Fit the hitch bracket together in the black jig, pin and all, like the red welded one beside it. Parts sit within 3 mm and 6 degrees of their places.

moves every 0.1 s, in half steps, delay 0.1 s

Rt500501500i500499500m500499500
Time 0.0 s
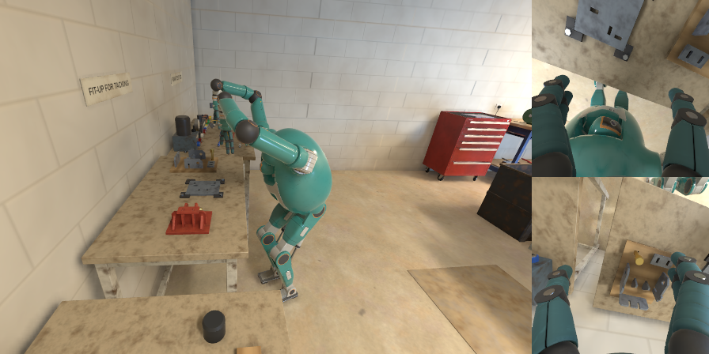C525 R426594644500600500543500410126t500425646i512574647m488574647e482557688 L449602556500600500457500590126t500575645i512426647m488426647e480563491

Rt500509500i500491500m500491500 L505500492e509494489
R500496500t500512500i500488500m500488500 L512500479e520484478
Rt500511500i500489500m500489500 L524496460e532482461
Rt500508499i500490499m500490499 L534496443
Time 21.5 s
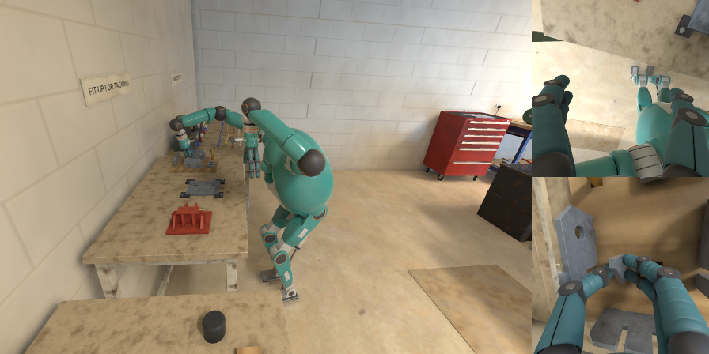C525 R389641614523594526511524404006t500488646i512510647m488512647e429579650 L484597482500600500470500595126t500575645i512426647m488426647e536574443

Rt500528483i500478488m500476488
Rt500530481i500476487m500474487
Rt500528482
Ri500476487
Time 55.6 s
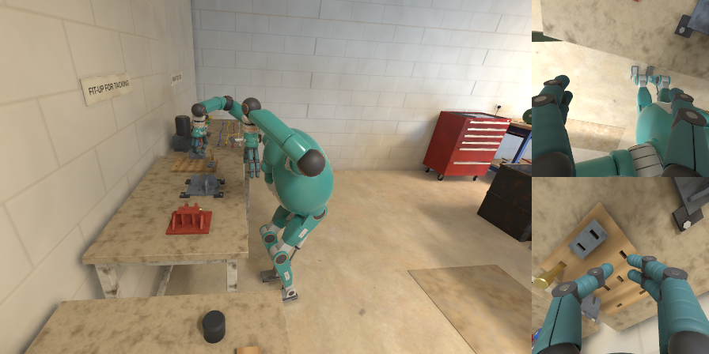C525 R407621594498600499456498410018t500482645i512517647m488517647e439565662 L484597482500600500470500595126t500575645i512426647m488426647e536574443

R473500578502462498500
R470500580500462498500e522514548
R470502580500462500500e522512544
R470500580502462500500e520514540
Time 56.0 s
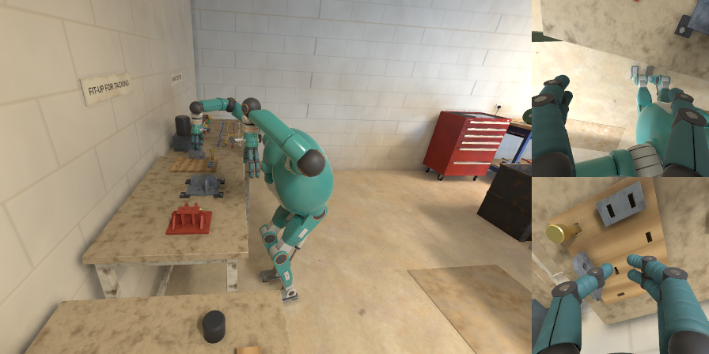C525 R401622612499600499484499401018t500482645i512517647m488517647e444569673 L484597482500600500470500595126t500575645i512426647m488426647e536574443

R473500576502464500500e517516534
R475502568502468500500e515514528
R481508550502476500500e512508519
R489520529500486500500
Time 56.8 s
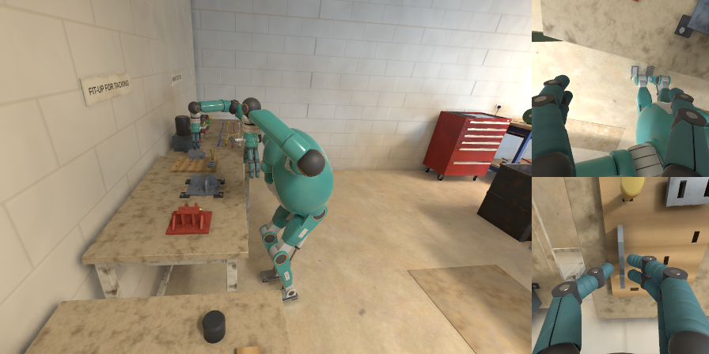C525 R395625628500600500511500401018t500482645i512517647m488517647e448573680 L484597482500600500470500595126t500575645i512426647m488426647e536574443

hold
R500508498
R500518498500502500500
R500528498
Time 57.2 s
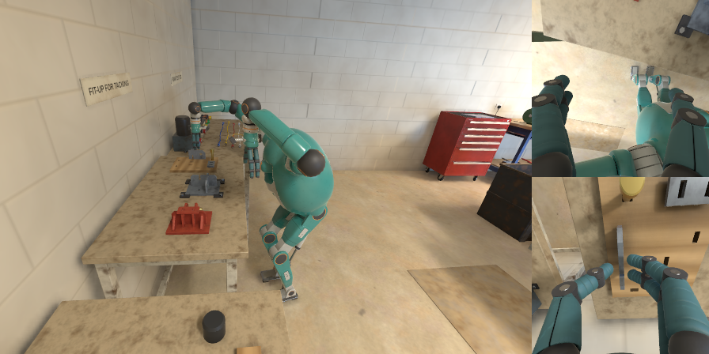C525 R395627628500600500510500401018t500482645i512517647m488517647e447573681 L484597482500600500470500595126t500575645i512426647m488426647e536574443

R500534500
R500532500
R500524500
R500512500
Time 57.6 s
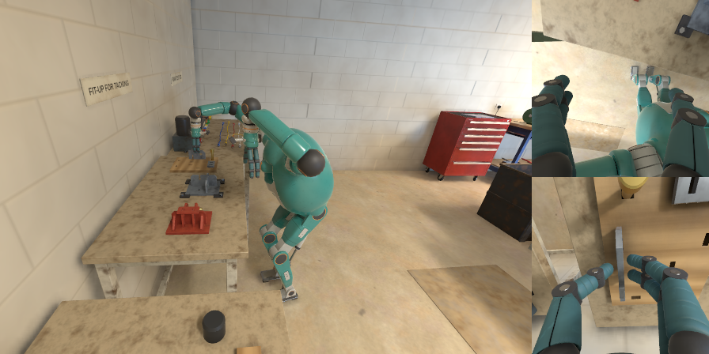C525 R395634628500600500510500400018t500482645i512517647m488517647e447575681 L484597482500600500470500595126t500575645i512426647m488426647e536574443

hold
hold
R500500500t500504500i500495500m500494500
hold
Rt500504500i500495500m500494500
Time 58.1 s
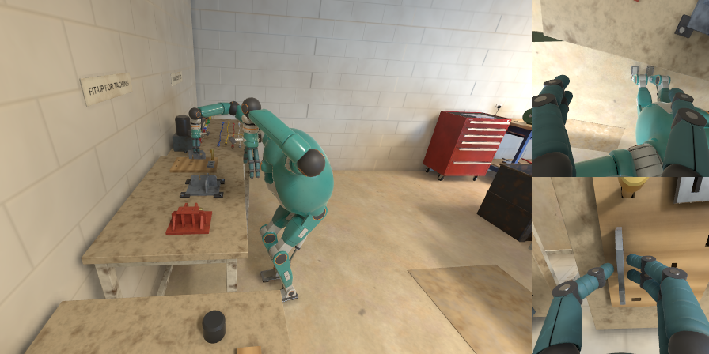C525 R395634628500600500510500400012t500485645i512514647m488514647e447575681 L484597482500600500470500595126t500575645i512426647m488426647e536574443

Rt500504501i500495500m500494500
Rt500504500i500495500m500494499
Rt500505500i500495500m500494499
Rt500502499i500499499m500498499
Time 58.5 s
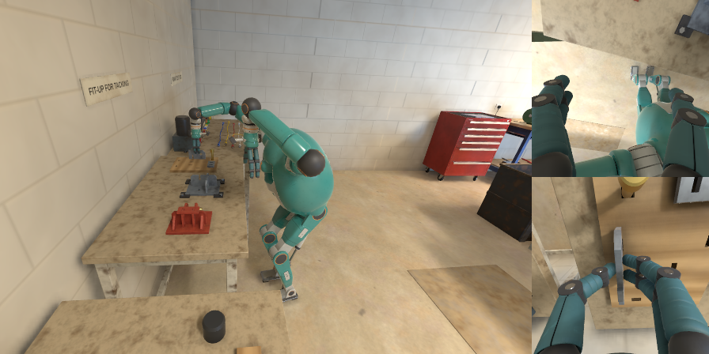C525 R395634628500600500510500400005t500487646i512510647m488509647e447575681 L484597482500600500470500595126t500575645i512426647m488426647e536574443

Rt500513494i500491496m500489496
Rt500525486i500481490m500480490
Rt500532479i500475486m500473485
Rt500531480
Ri500475486
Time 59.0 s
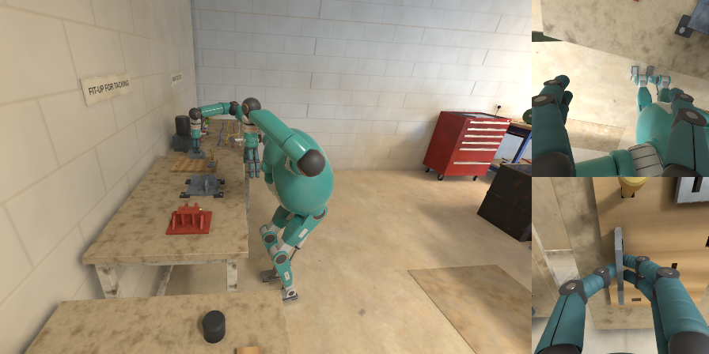C525 R395634628500600500510500400001t500490645i512509646m488508647e447575681 L484597482500600500470500595126t500575645i512426647m488426647e536574443

Rt500530481
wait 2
R500484500
R500466500
R500444500
R500426496
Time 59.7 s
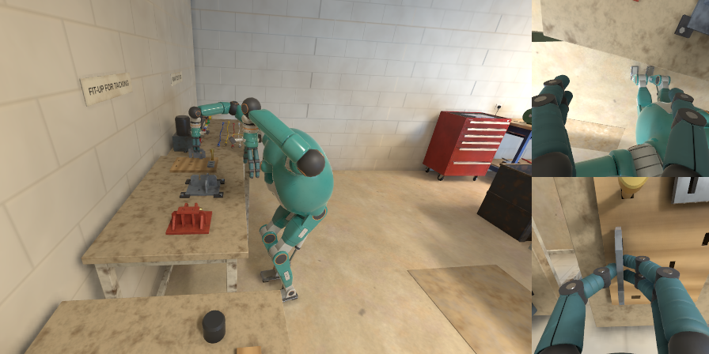C525 R395630628500600500510500400001t500490645i512509646m488508647e447574681 L484597482500600500470500595126t500575645i512426647m488426647e536574443

R504412484502506500500
R507410471502514500500e495466471
R513438449500524500500e491466465
R519470429500532500500
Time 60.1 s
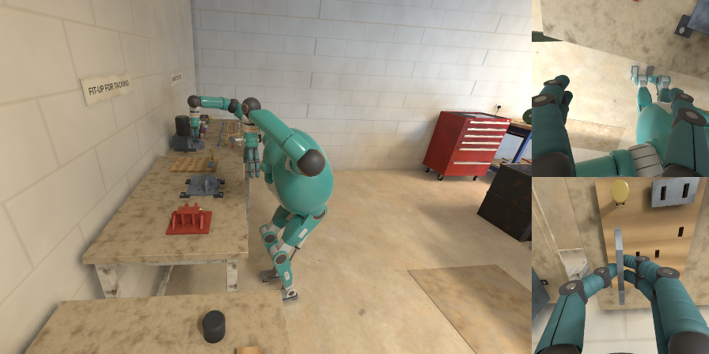C525 R396612623500600500502500400001t500490645i512509646m488508647e446568675 L484597482500600500470500595126t500575645i512426647m488426647e536574443

R520492421500536500500
R520498419498538502500
R521498422498538502500
R521498422498536500500e485478450
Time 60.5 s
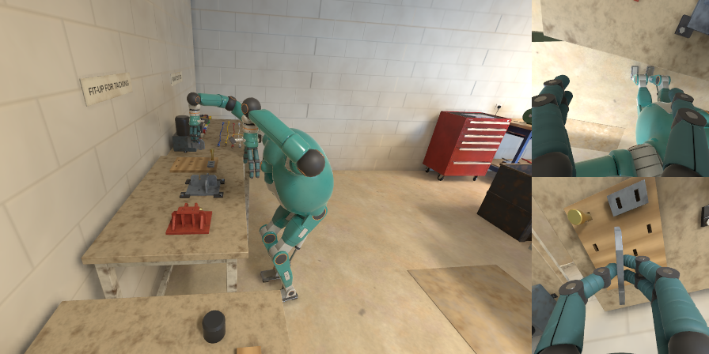C525 R400610606499600500475500403001t500490645i512509646m488508647e442565666 L484597482500600500470500595126t500575645i512426647m488426647e536574443

R521498422498536500500e487476447
R520498419500538502500e487480445
R520498421500538500500e487484443
R520496421498536500500e492482441
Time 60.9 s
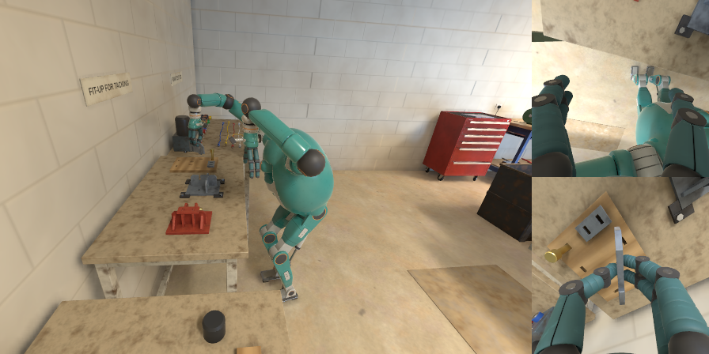C525 R405610589499600500449499414001t500490645i512509646m488508647e439560653 L484597482500600500470500595126t500575645i512426647m488426647e536574443

R520498421498538502500e494484439
R521498422498538502500e496484437
R521498422500536500500e498486434
R520498421500536500500e500488432
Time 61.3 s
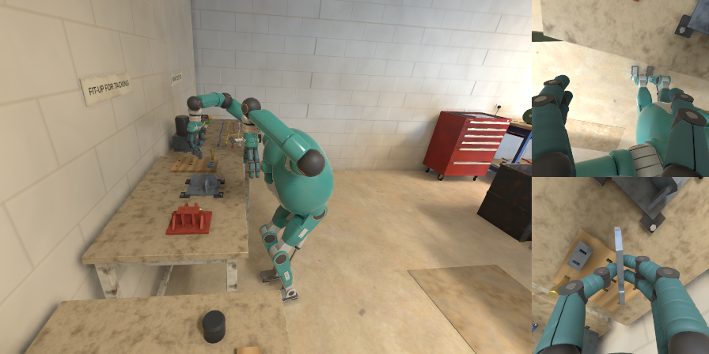C525 R409610571498600499427498431001t500490645i512509646m488508647e437557639 L484597482500600500470500595126t500575645i512426647m488426647e536574443

R520498421498538502500e503488430
R521496422498538502500e507488430
R521498422498536502500e509492427
R520498421500536502500e513496425
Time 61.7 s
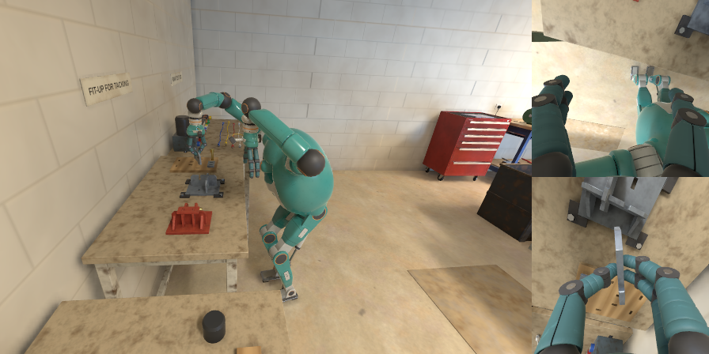C525 R414610554498600499411498454001t500490645i512509646m488508647e439555623 L484597482500600500470500595126t500575645i512426647m488426647e536574443

R520498421500538500500e517498423
R521500424498536500500e519500425
R518516433498530502500
R513532449500524502500t500529482m500473484
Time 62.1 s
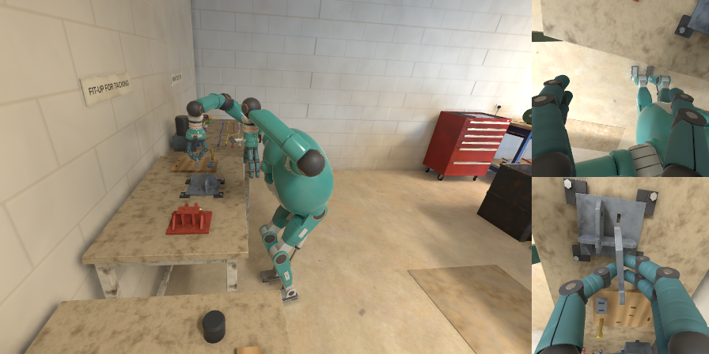C525 R418611537498600499402497480001t500490645i512509646m488508647e442555607 L484597482500600500470500595126t500575645i512426647m488426647e536574443

R507538471500514500500
R503532490498506500500
R500518500
R500504502
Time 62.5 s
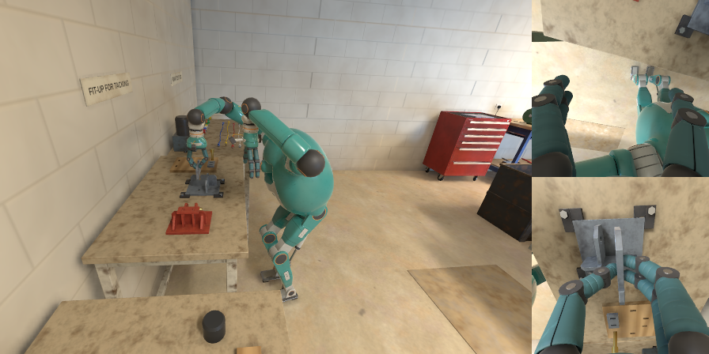C525 R419619531497600499401497490001t500490645i512509646m488508647e441558604 L484597482500600500470500595126t500575645i512426647m488426647e536574443

hold
hold
hold
R500498500502500502500
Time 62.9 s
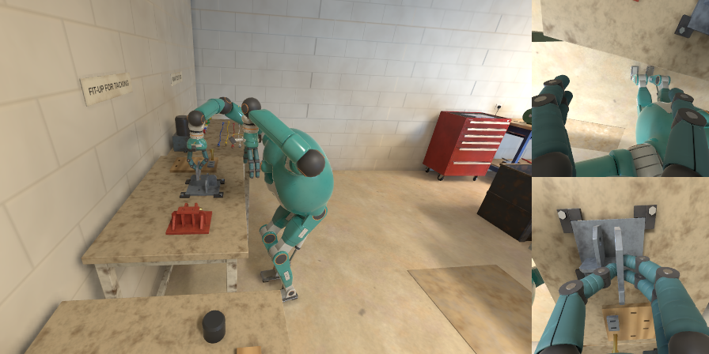C525 R419619531497600499401497489001t500490645i512509646m488508647e441558604 L484597482500600500470500595126t500575645i512426647m488426647e536574443

R502500498
R502500498502500502500
R502500498502500504500
R502502500
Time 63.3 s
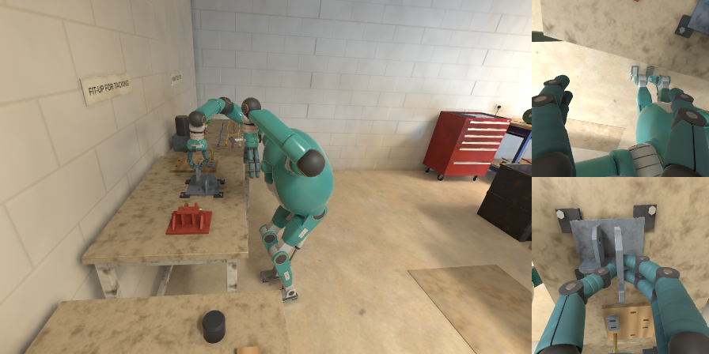C525 R419620531495600500401495489001t500490645i512509646m488508647e442558603 L484597482500600500470500595126t500575645i512426647m488426647e536574443

R500506500
R498508500
R500508500
R502508500
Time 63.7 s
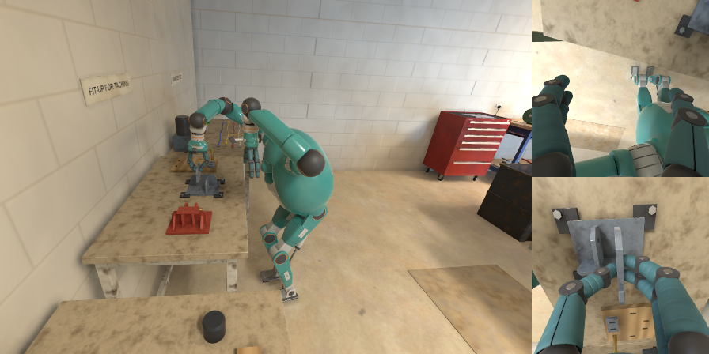C525 R419622531494600500401494489001t500490645i512509646m488508647e441559603 L484597482500600500470500595126t500575645i512426647m488426647e536574443

R502508500
R500510500
R500510500
R500508500e502498498
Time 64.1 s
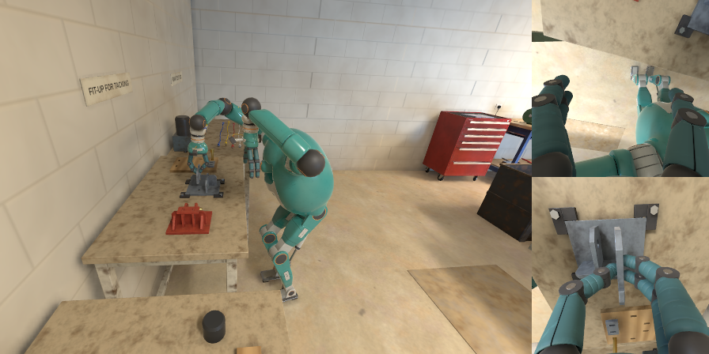C525 R419624531494600500401494489001t500490645i512509646m488508647e441560603 L484597482500600500470500595126t500575645i512426647m488426647e536574443

R500508500
R502508500
R502510500
R500508500
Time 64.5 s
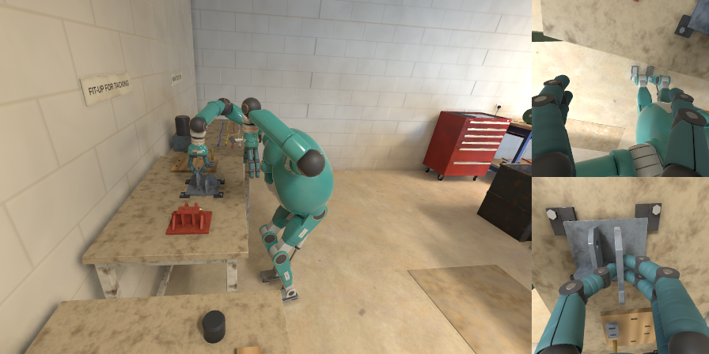C525 R419627531494600500401494489001t500490645i512509646m488508647e441560603 L484597482500600500470500595126t500575645i512426647m488426647e536574443

R500508502
R500508502
R500508500
R500508500
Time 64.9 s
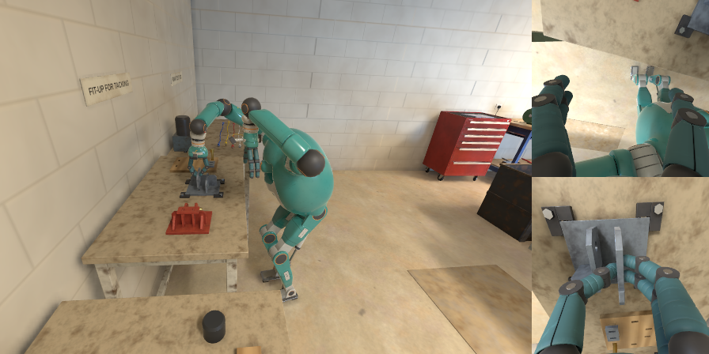C525 R419629531494600500401495489001t500490645i512509646m488508647e440561603 L484597482500600500470500595126t500575645i512426647m488426647e536574443

R502508500
R500508500
R500508500
R500510500
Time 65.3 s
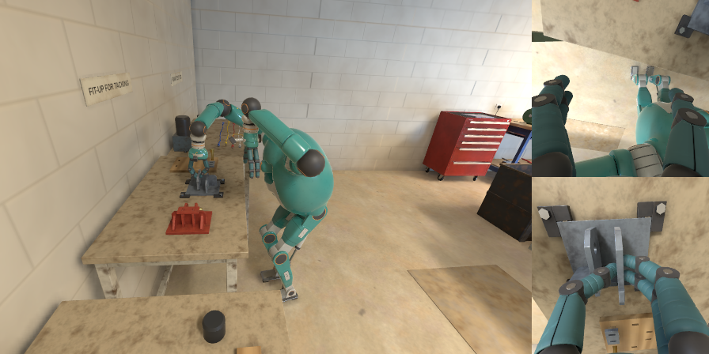C525 R419631531494600500401494489001t500490645i512509646m488508647e439562603 L484597482500600500470500595126t500575645i512426647m488426647e536574443

R502510500
R502508500
R500508500
R500508500
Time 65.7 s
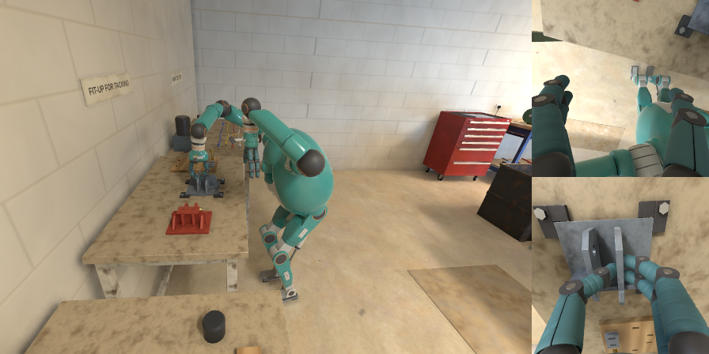C525 R419634531494600500401494489001t500490645i512509646m488508647e439563602 L484597482500600500470500595126t500575645i512426647m488426647e536574443

R500508500
R502508500
R502508500
R500504500
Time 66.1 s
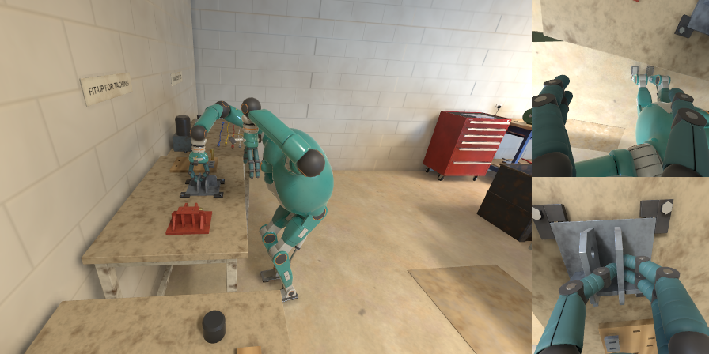C525 R419636531494600500401494489001t500490645i512509646m488508647e438564602 L484597482500600500470500595126t500575645i512426647m488426647e536574443

hold
hold
R500498500
Rt500528483i500474486
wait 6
R500500500t500521489i500481490m500480489
Rt500506498i500494498m500494498
Rt500499500i500501500m500501500
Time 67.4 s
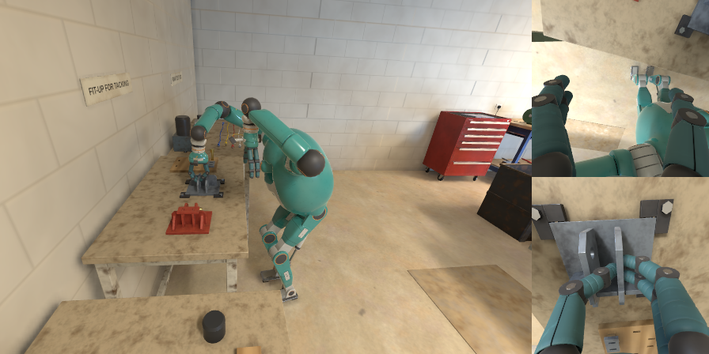C525 R419636531494600500401494489002t500489645i512509646m488509647e438564602 L484597482500600500470500595126t500575645i512426647m488426647e536574443

Rt500498500i500502500m500502500
Rt500497500i500503500m500503500
Rt500496499i500505499m500505499
Rt500495500i500505500m500506500
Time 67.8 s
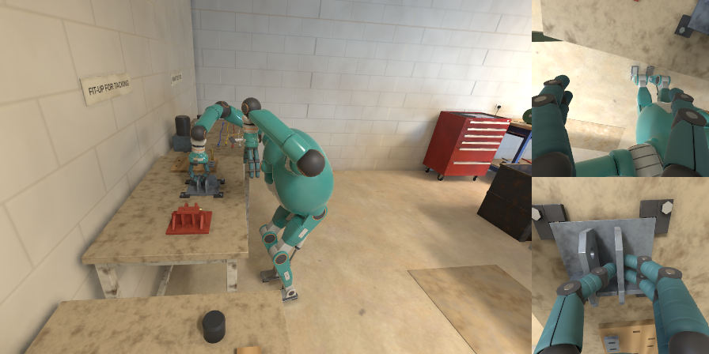C525 R419636531494600500401494489009t500486645i512512646m488512647e438564602 L484597482500600500470500595126t500575645i512426647m488426647e536574443

Rt500497500m500504500
R500496500m500502500
R500484500
R502468500
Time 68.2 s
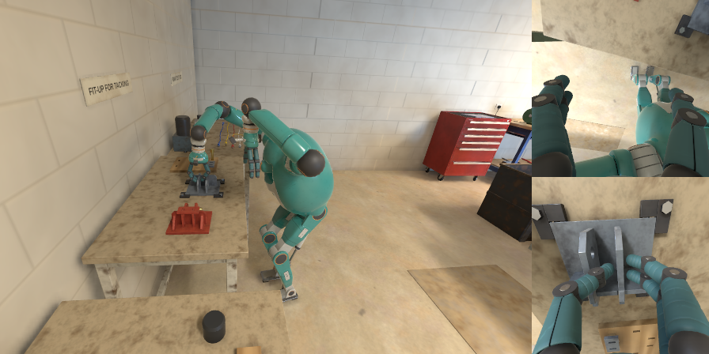C525 R419634531494600501401494489015t500483645i512516647m488516647e438563602 L484597482500600500470500595126t500575645i512426647m488426647e536574443

R502448500
R500438500
R498446500
R500462500
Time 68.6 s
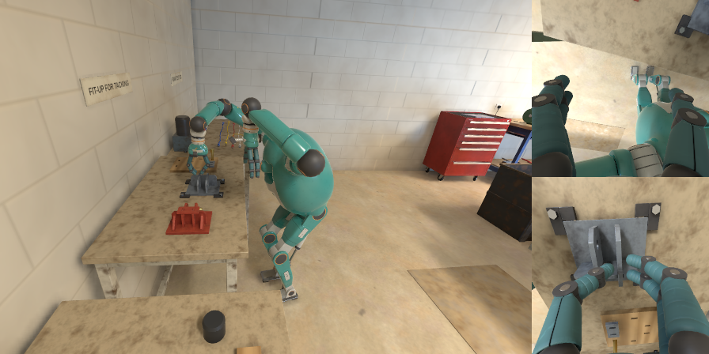C525 R419623531494600500401494489015t500483645i512516647m488516647e440560603 L484597482500600500470500595126t500575645i512426647m488426647e536574443

R500480500
hold
hold
hold
B499502499
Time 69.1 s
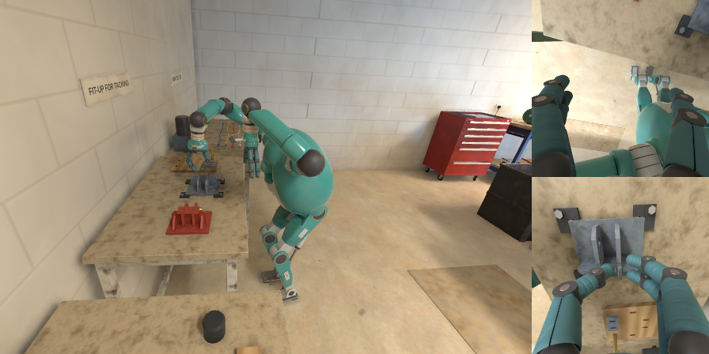C525 R419620531494600500401494489015t500483645i512516647m488516647e441559603 L484597482500600500470500595126t500575645i512426647m488426647e536574443

B497506496
B494511493
B491517489
B488523486
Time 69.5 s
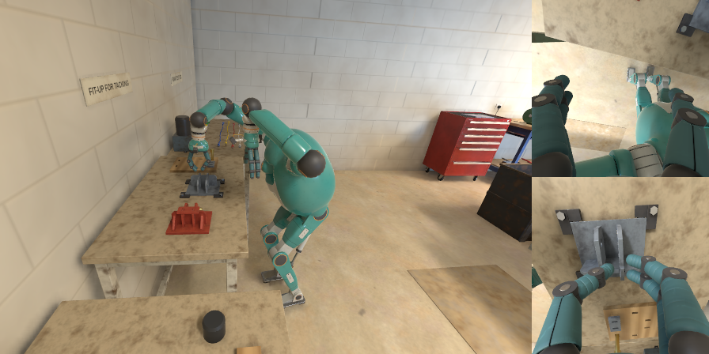C525 R422620530494600500401495491015t500483645i512516647m488516647e445559602 L485597480500600500472500596126t500575645i512426647m488426647e537574440

B486527483
B484530481
B483533479
B482535478
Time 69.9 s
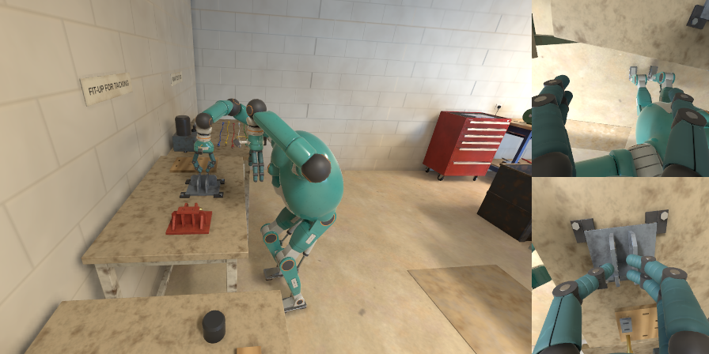C525 R429620527494600501400494497015t500483645i512516647m488516647e457559596 L490597473500600500477500597126t500575645i512426647m488426647e539574430

B482536478
B482536478
B482534478
B483532479
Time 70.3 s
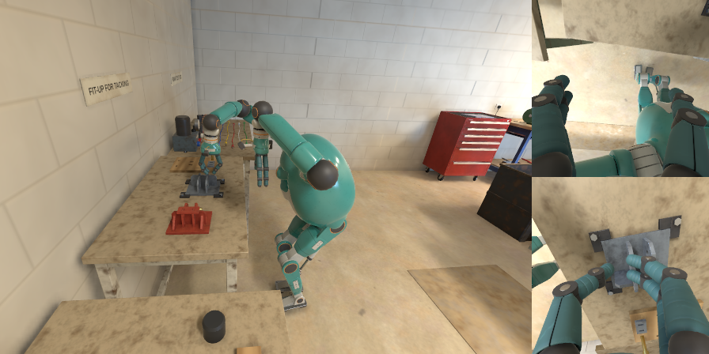C525 R438620521494600501400494504015t500483645i512516647m488516647e470559589 L495597464500600500484500599126t500575645i512426647m488426647e541574417

B485530481
B487526484
B489521487
B491516490
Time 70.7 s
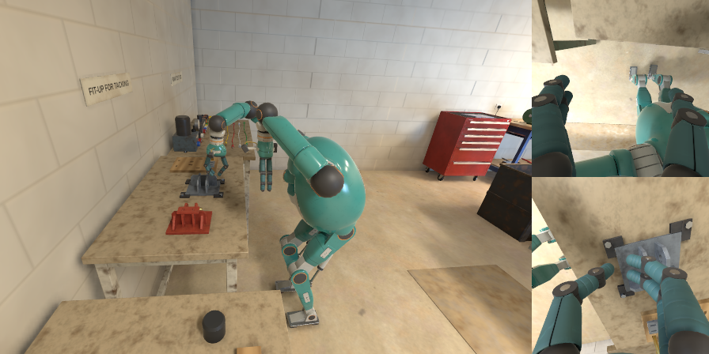C525 R444620517494600502401494509015t500483645i512516647m488516647e478559585 L498597457500600500489500599126t500575645i512426647m488426647e541574410

B494511493
B497505496
hold
hold
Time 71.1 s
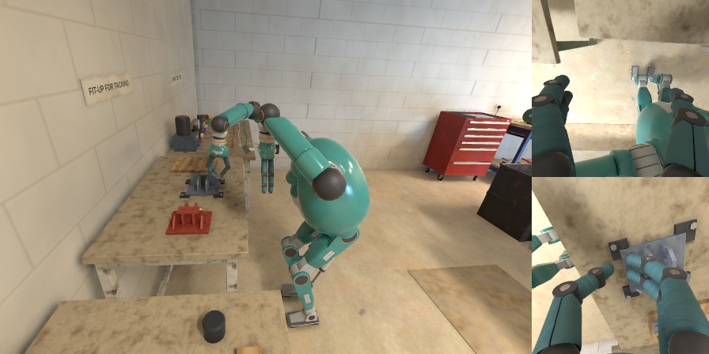C525 R446620516494600502401494510015t500483645i512516647m488516647e482559582 L499597455500600500490500600126t500575645i512426647m488426647e542574406

hold
hold
R497500514t500498501i500502500m500502500
R491500533500498500500t500489501i500511500m500511500
